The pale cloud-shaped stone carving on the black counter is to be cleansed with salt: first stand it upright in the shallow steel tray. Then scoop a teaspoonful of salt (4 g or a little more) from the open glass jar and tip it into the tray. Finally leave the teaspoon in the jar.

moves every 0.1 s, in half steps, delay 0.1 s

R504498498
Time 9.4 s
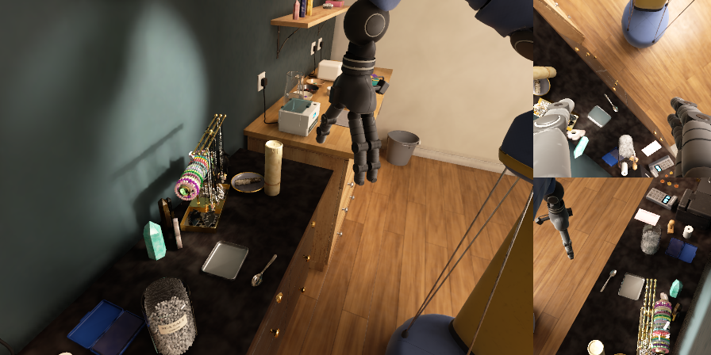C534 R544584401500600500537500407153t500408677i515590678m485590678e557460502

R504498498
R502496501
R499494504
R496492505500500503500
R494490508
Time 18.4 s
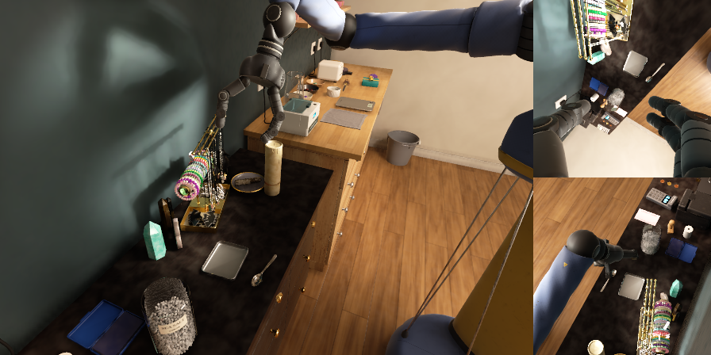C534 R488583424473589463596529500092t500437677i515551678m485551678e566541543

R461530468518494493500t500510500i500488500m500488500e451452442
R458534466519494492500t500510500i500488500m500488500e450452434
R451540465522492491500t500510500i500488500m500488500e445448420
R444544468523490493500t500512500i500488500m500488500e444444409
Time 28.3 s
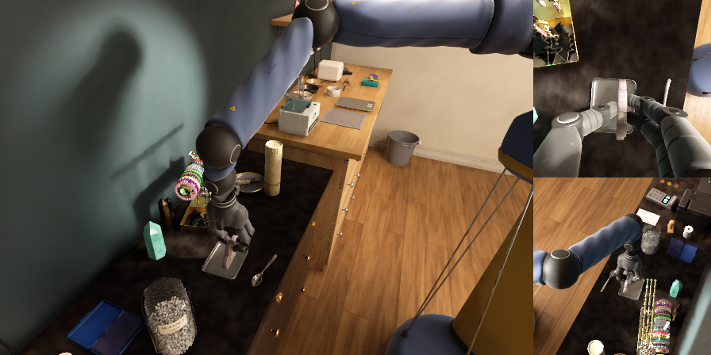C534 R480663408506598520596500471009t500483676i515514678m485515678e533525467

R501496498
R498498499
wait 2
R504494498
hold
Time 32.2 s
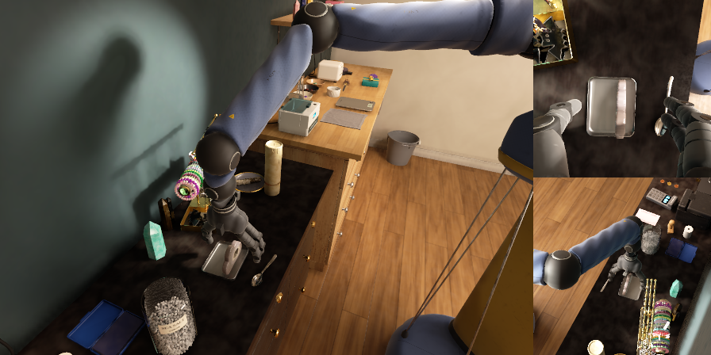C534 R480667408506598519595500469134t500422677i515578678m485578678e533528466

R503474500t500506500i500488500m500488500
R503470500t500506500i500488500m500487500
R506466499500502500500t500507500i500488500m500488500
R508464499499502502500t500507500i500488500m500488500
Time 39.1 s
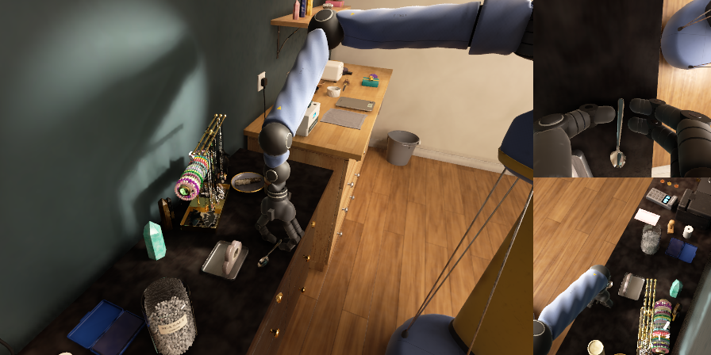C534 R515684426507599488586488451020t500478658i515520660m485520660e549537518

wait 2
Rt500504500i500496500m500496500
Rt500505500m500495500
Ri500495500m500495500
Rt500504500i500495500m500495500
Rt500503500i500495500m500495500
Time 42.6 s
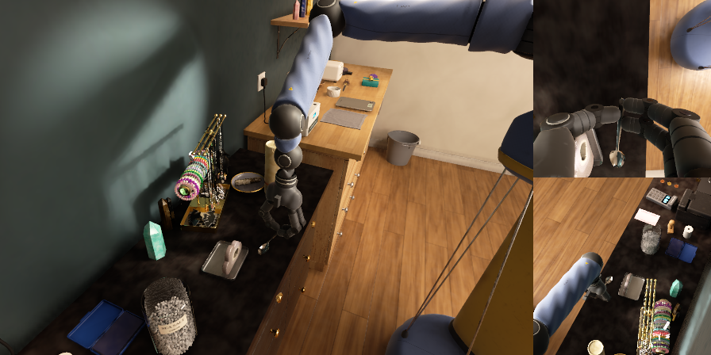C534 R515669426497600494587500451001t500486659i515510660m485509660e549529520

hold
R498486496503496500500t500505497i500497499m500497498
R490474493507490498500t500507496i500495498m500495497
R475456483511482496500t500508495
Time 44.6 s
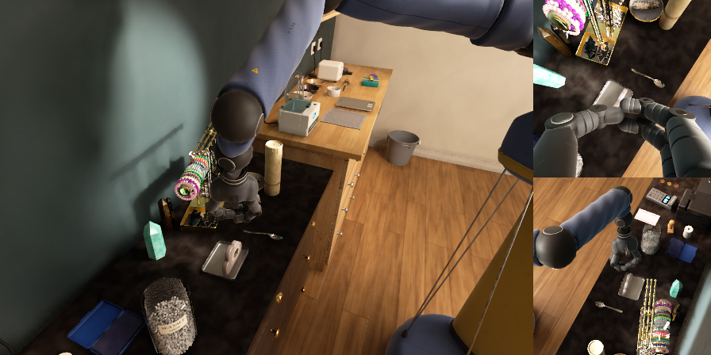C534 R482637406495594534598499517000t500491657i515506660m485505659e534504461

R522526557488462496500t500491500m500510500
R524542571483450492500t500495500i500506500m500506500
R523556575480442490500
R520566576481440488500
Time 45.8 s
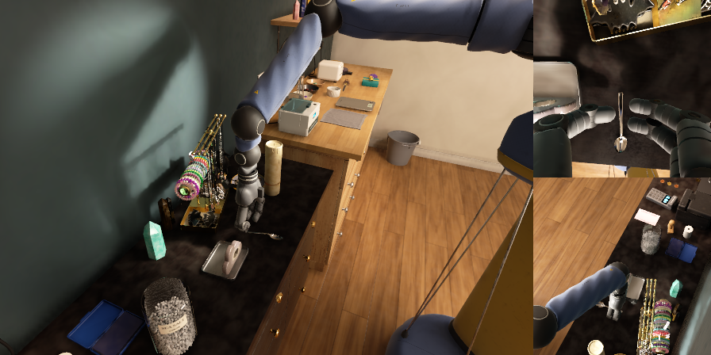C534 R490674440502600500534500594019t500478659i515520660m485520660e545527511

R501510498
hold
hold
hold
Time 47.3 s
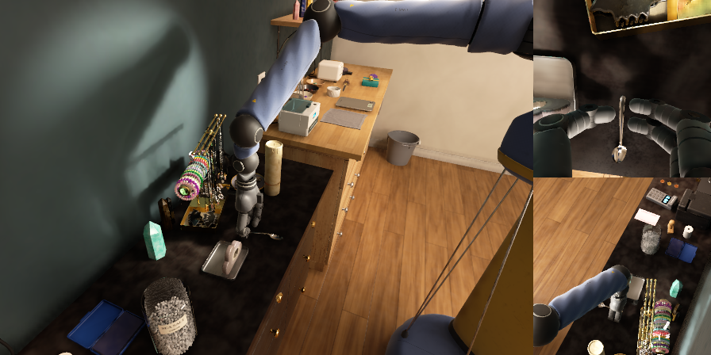C534 R490681439503600499528500596019t500478659i515520660m485520660e544530509

R504506498502500501500
R503506500
R501506498
R501506498
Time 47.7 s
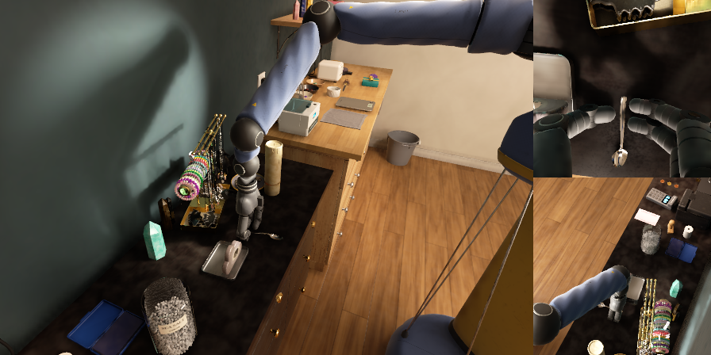C534 R490683439503600499528500596019t500478659i515520660m485520660e543531508

R503506500
R504506501
R503496500
hold
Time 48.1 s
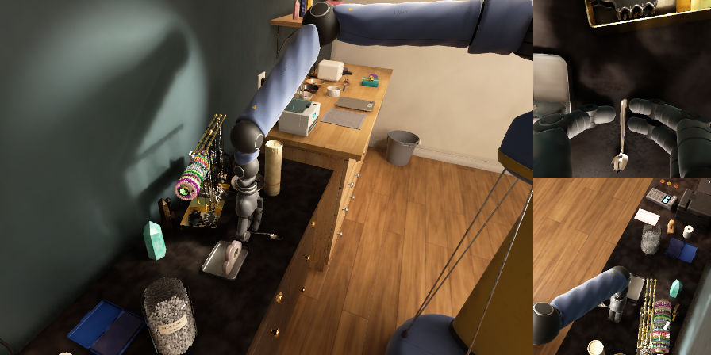C534 R490684439503600499528500596019t500479658i515520660m485520660e543532507

hold
hold
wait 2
Rt500504500i500498500m500498500
Rt500506500i500495500m500495500
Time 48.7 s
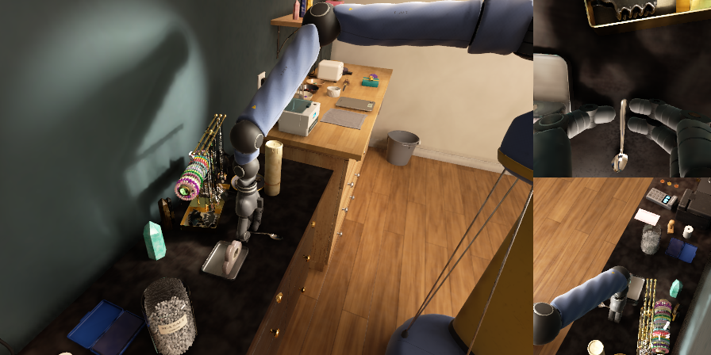C534 R490684439503600499528500596019t500478659i515520660m485520660e543532507

R503498500t500506500
Rt500504500i500495500m500495500
R504498498t500503500i500495500m500495500
R504500498t500503500m500495500
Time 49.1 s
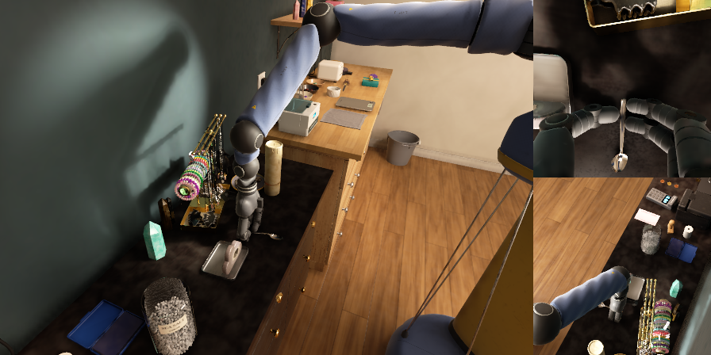C534 R490684439503600499528500596008t500485659i515515660m485515660e543532507

Rt500503500i500496500m500495500
R503498500t500503500i500496500m500499500
Rt500499500i500496501m500501500
Rt500501499i500500499m500499499
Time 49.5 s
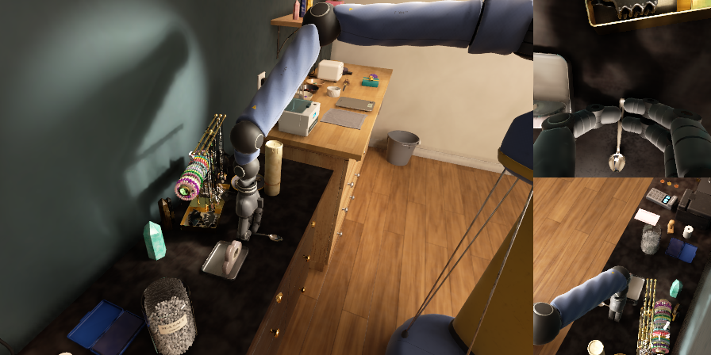C534 R490684439503600499528500596002t500487659i515511660m485511660e543532507

Rt500502498i500499499m500497499
hold
Rt500503498
hold
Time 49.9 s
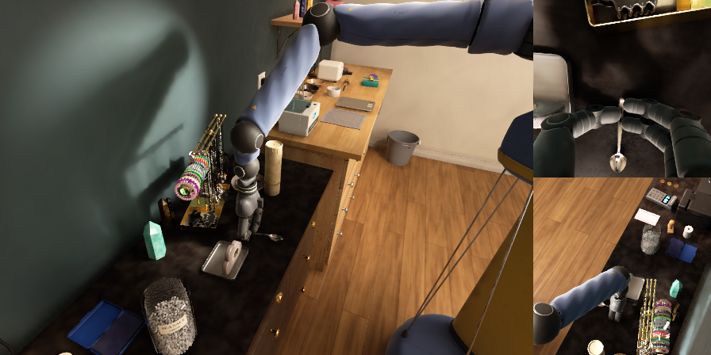C534 R490684439503600499528500596002t500487658i515511659m485510660e543532507

hold
R503494500
R503492500
R503488500
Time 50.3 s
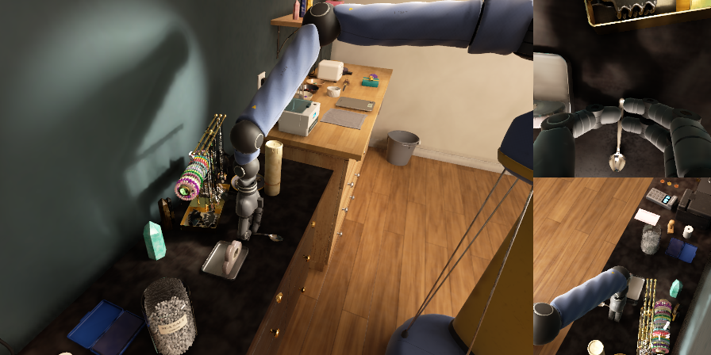C534 R490684439503600499527500596001t500487658i515511660m485510660e543532507

R503484500
R503478500
R502472501
R502468504i500498499m500498499
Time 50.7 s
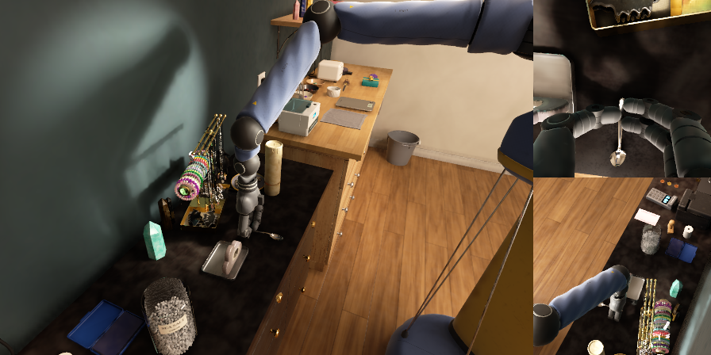C534 R490681439503600499527500596001t500487658i515511660m485510660e544530509

R504466505
R505472504
R503480502
R503488500
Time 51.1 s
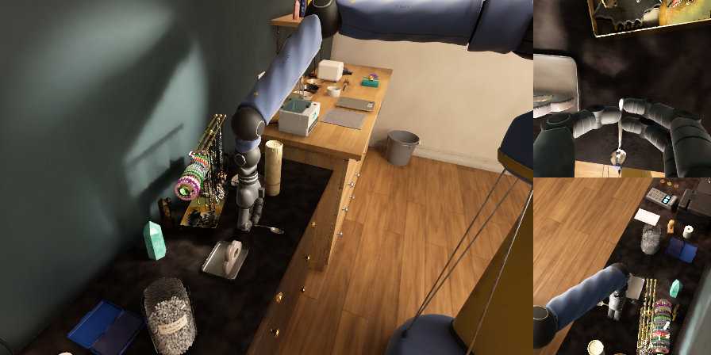C534 R490675440503600499527500596001t500487658i515511660m485510660e545527511

hold
hold
Rt500502499
hold
hold
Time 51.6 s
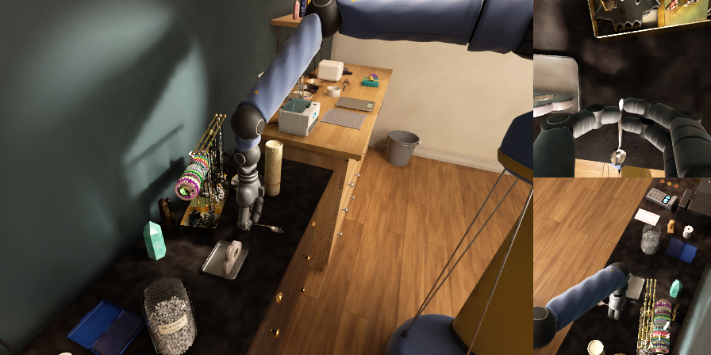C534 R490675440503600499528500596001t500487658i515511660m485510660e545527512

hold
hold
R503488500
R504478498
R503462492500500503500
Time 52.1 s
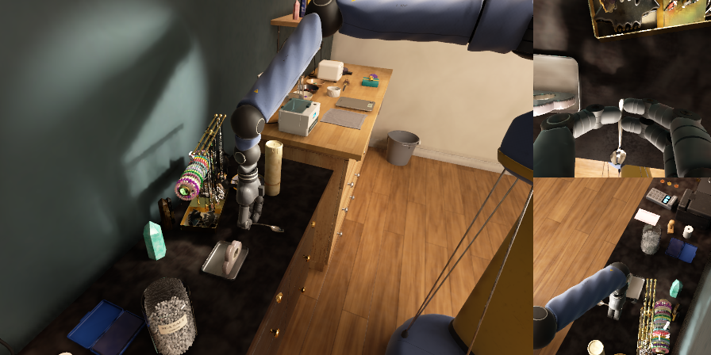C534 R490673440503600499528500596001t500487658i515511660m485510660e545526512

R498446483502500507500
R484432465506502512500
R473426447507504518500e483462459
R461426432510504523500e477462445
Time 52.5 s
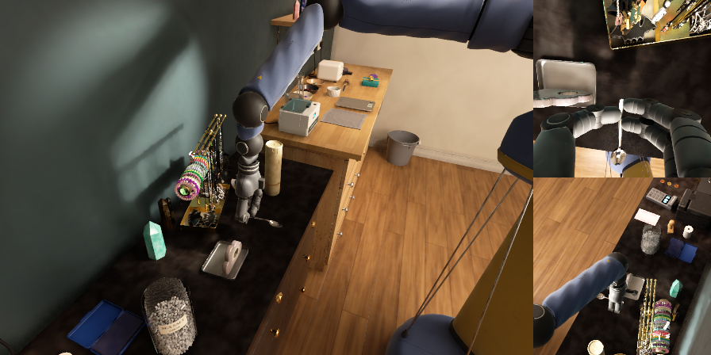C534 R488661435496600502529500596001t500487658i515511660m485510660e545521512

R454428425512502524500e474470432
R452432421511504526500e473474424
R452438421511504526500e475472418
R451434420511504526500
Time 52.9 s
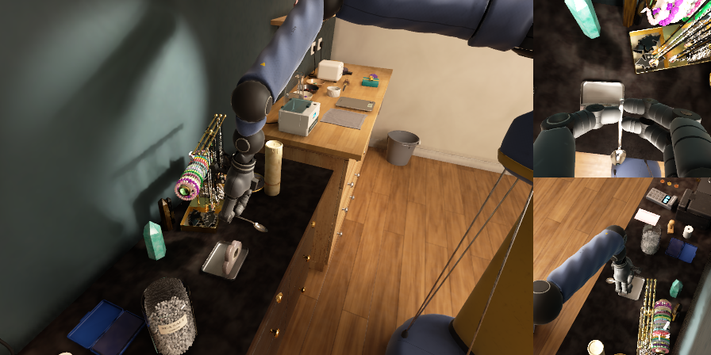C534 R477647419478597509532498595001t500487658i515511660m485510660e540513499

R453436416511504526500
R453438416512504527500
R453442416513504525500
R454444415513502525500t500502500m500497498
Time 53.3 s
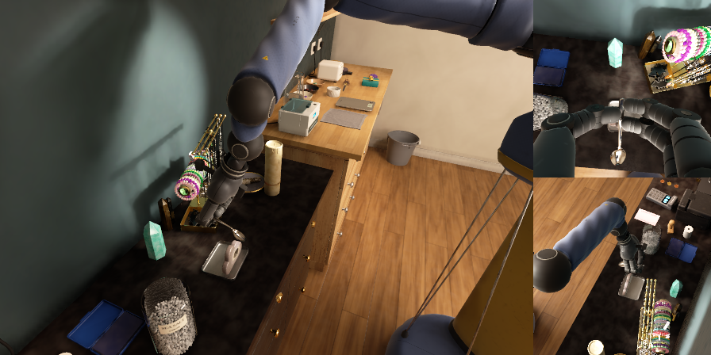C534 R465634401460590518535497594001t500487658i515511660m485510660e535506478

R454444415512502527500
R454446415512504527500
R455448413512504527500e501492367
R454454412513504525500e506504364
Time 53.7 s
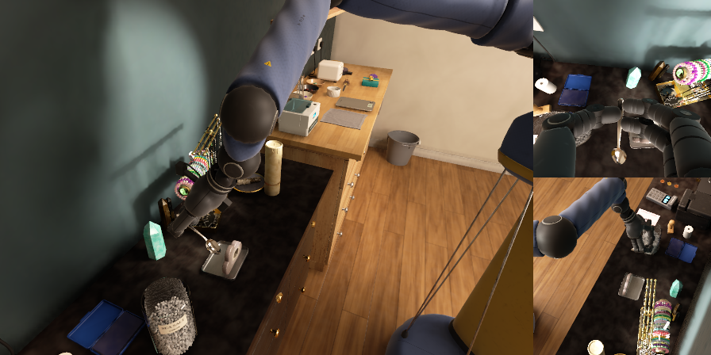C534 R454622383445579526538495592000t500487659i515510659m485509659e534502454

R454456412513504525500e511514363
R456466416513504525500
R459474418513502525500
R467488432511502521500
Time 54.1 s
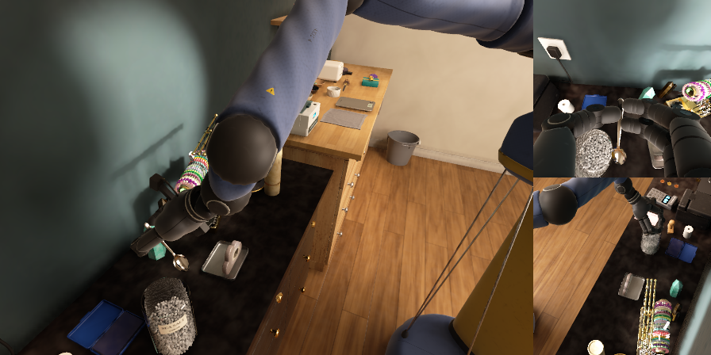C534 R443614364433566535542494591000t500487659i515509659m485509659e536503425

R474498448509502517500
R484502468506500512500t500503498
R497506485502500507500
hold
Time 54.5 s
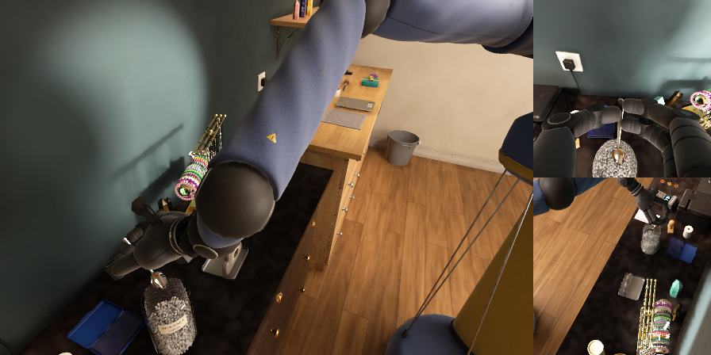C534 R437613354427556540543493590000t500487659i515509659m485509659e541510406

hold
R503498500
R504498498502500501500
hold
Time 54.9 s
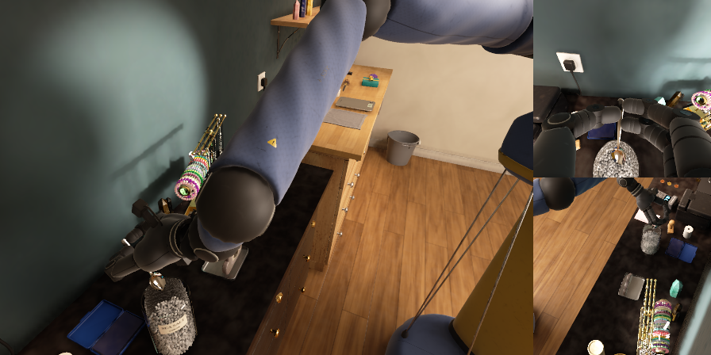C534 R437614354427556540544493590000t500487659i515510659m485509659e541511405

R504498498
R503504500499498502500
R504514501499496504500
R506528499500494507500
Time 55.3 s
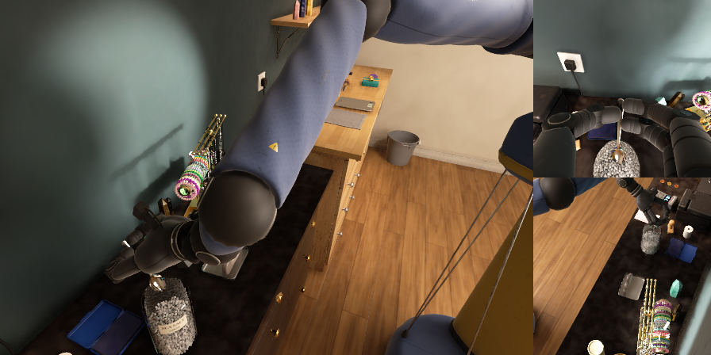C534 R437614354426555539543494590000t500487659i515509659m485509659e541511405

R508540496499490512500
R508546496497488513500
R508546496497488513500e492542514
R510546497499490512500e493556522
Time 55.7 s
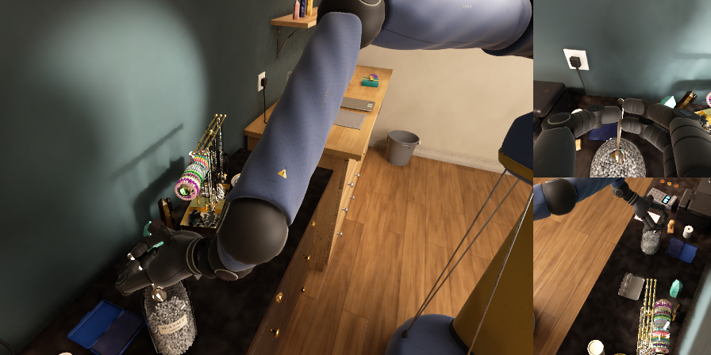C534 R438623353420550534538498593000t500487659i515509659m485509659e540515407

R508546499499490512500e489562527
R506532499498492509500e489548524
R506518499498494506500e497532518
R506506499e500518507
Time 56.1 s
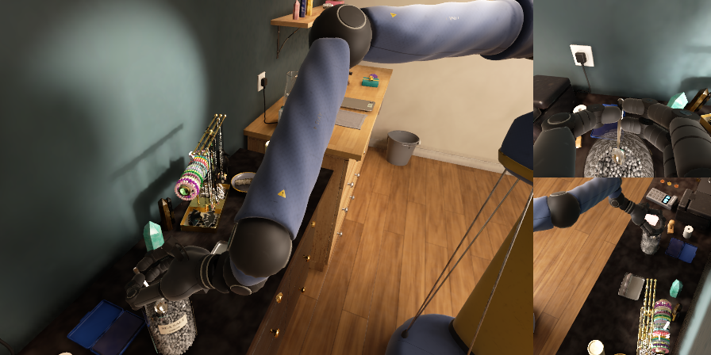C534 R439633353414544528531501595000t500487659i515509659m485509659e538525412

Re502512501
Rt500504497i500500501
hold
R501496498
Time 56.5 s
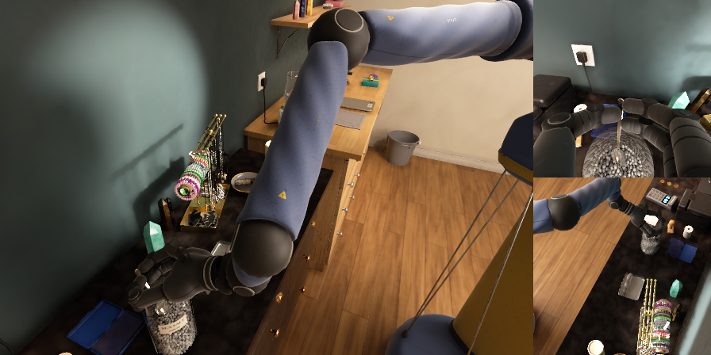C534 R439634353413543526530502595000t500487659i515510659m485509659e537527414

hold
hold
hold
R504498498
R504500498
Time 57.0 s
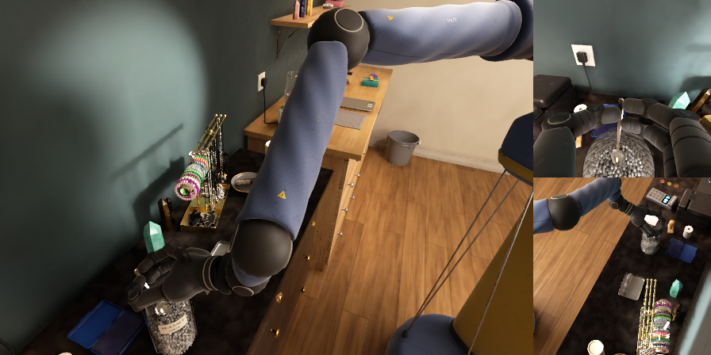C534 R439634353413543526530502595000t500487659i515510659m485509659e537527414

R504504498
R502506497
R504506495e501522498
R505506496501500498500e497526508
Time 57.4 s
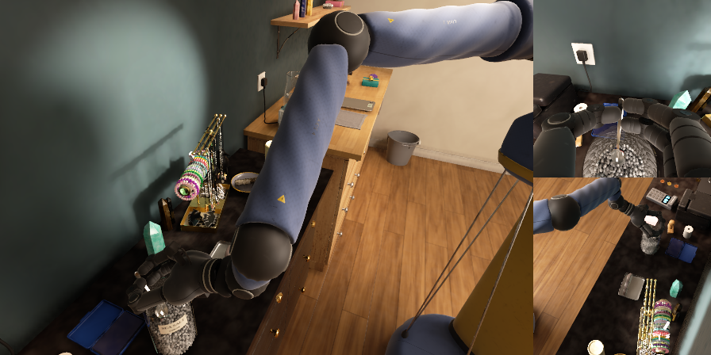C534 R439636352413543526530502595000t500487659i515510659m485509659e538528413

R506508499e498528509
R504508498e499526504
R502506497e500516497
R505506496m500499500
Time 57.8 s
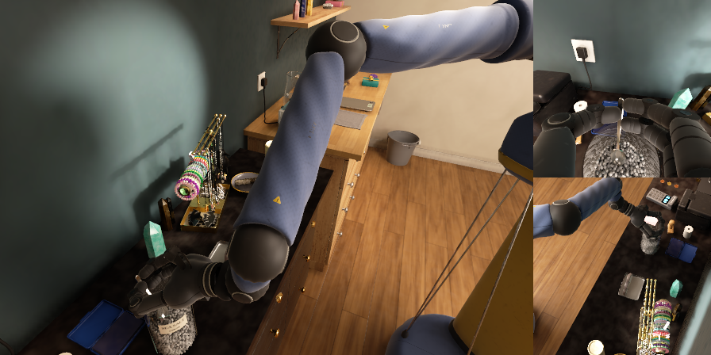C534 R439638352414543526530502595000t500487659i515510659m485509659e537532415

R505506496498500499500
R505506496
R504504498500500497500
R502496501500500500500
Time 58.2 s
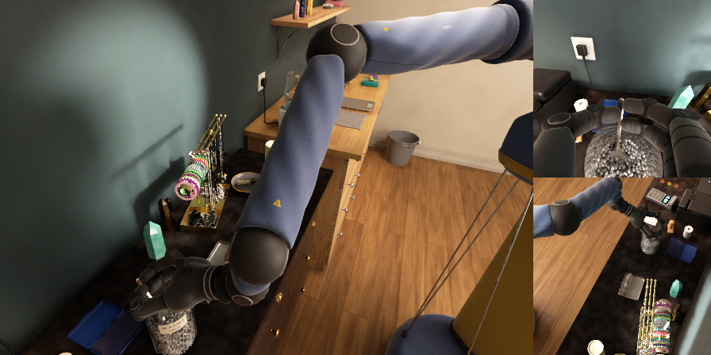C534 R439639351414544526530502595000t500487659i515510659m485509660e537534414

hold
hold
hold
hold
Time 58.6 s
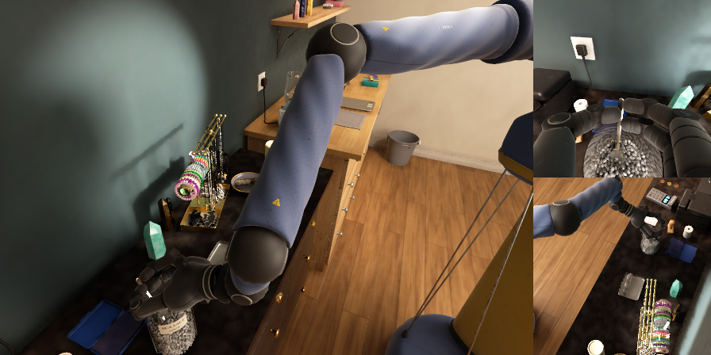C534 R439639351414544526530502595000t500487659i515510659m485509660e537533415

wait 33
Rm500500501
hold
hold
hold
hold
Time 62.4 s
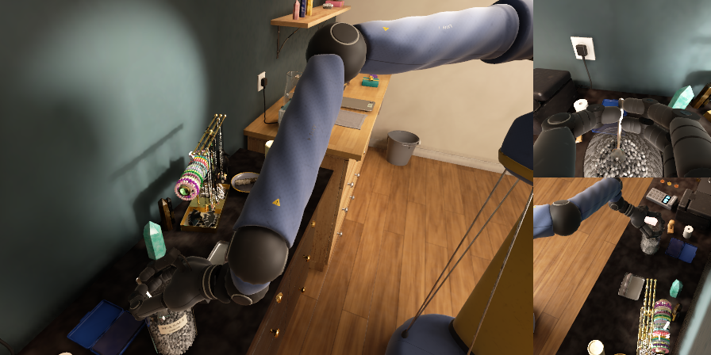C534 R439639351414544526530502595000t500487659i515510660m485509660e537533415

hold
hold
hold
hold
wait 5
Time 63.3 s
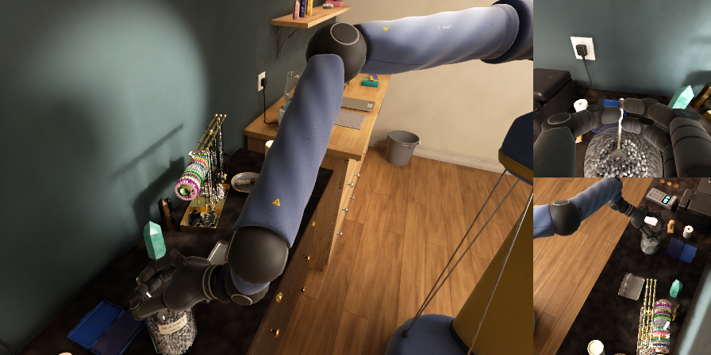C534 R439639351414544526530502595000t500487659i515510660m485509660e537533415

hold
R503498500500498497500
R504498501498498496500
R504500501498500496500
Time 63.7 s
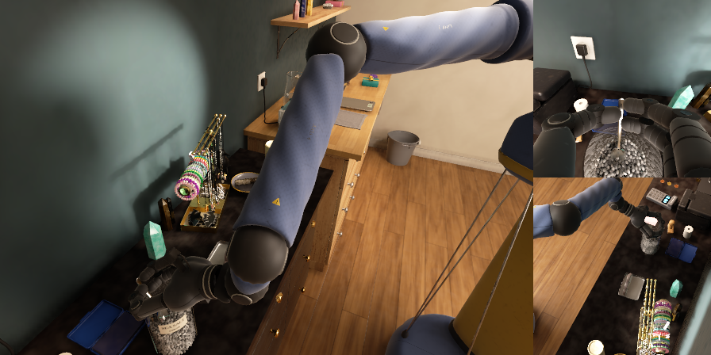C534 R439639351414545526530502595000t500487659i515510660m485509660e537533415

R504502498496500495500
R503496500499500502500
hold
hold
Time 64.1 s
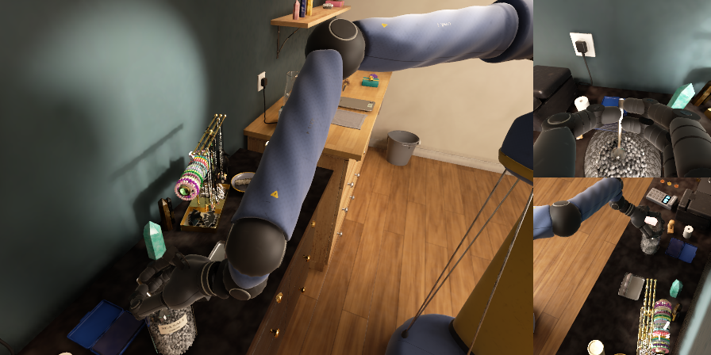C534 R439639351416548525530502595000t500487659i515510660m485509660e537532416

hold
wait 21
Rm500499499
hold
hold
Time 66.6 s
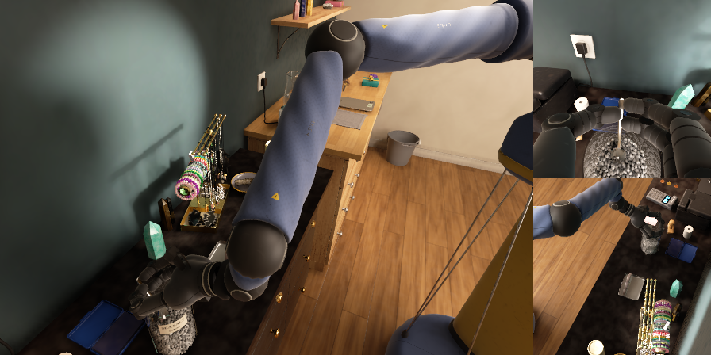C534 R439639351415547525530502595000t500487659i515511660m485509660e537532416

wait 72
Rt500503498i500498499m500498499
hold
hold
hold
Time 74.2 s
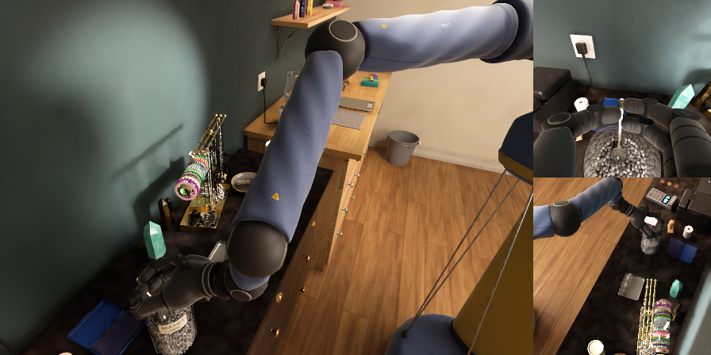C534 R439639351415547525530502595000t500487659i515510660m485509660e537532416

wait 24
R504498498
R506498495502502501500
R509500492
R507500490
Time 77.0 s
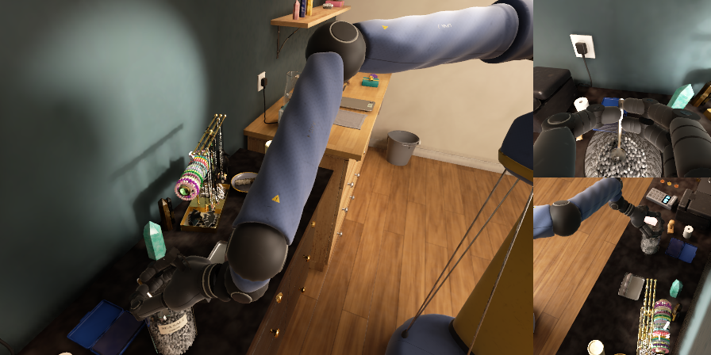C534 R440639351415546526530502595000t500487659i515510660m485509660e537533415

R509498492500502500500
R509500492501502498500
R508502493500500497500
R508502493498500496500
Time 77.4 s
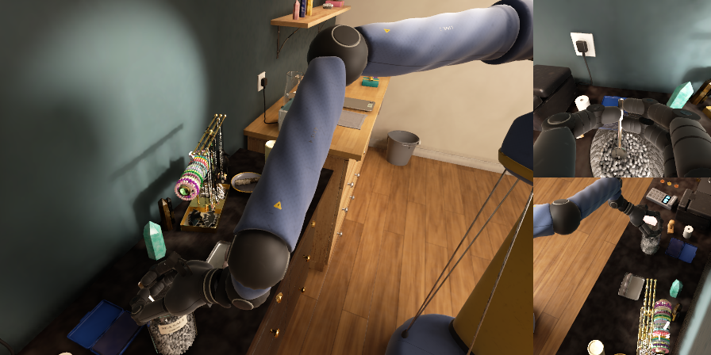C534 R441641349416547527531501595000t500487659i515510659m485509660e538534413

R506500495498500493500
R506498495496500492500
R506494499496500492500
R506496499498500493500
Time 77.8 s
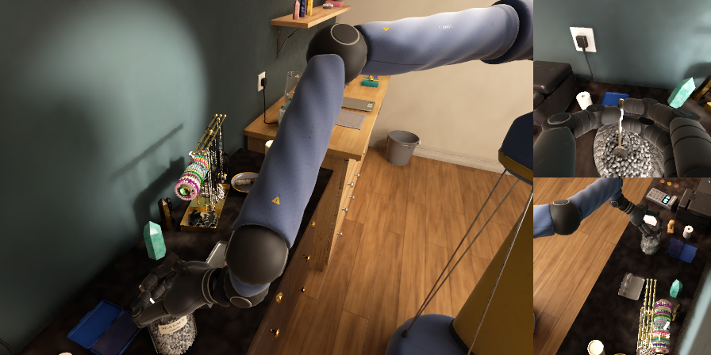C534 R441641348418551526531502595000t500487659i515510659m485509660e538534414

R506496499498500493500
R506496499497500490500
R504496501497500490500
R504496501496500492500
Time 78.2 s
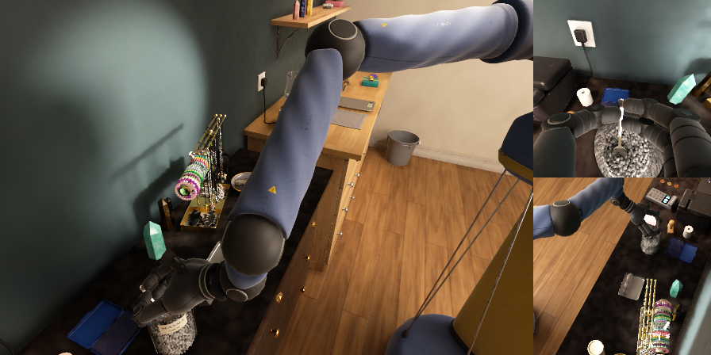C534 R442641348421557525531502595000t500487659i515510659m485509660e537532416

R507496500496500492500
R506496499498500493500
hold
hold
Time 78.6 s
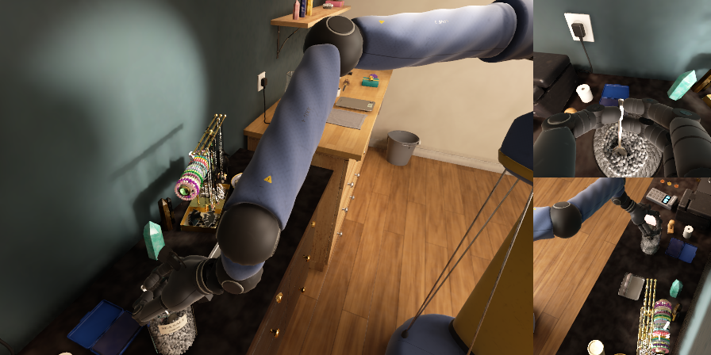C534 R443642349424561524531502595000t500487659i515510659m485509660e536531418

R504496498498500499500
hold
hold
hold
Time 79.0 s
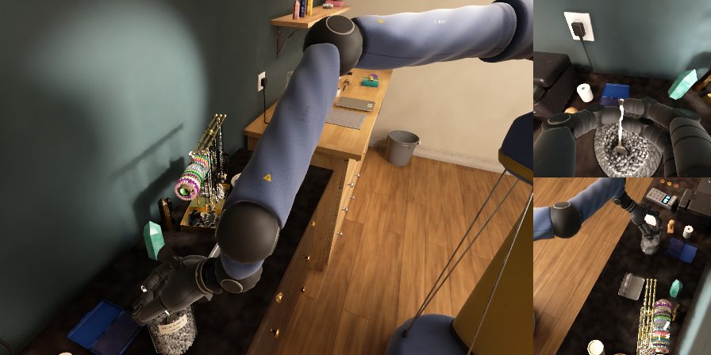C534 R443642348425562523531502595000t500487659i515510659m485509660e536531419

R503496500
Ri500499501m500497498
R503496502
hold
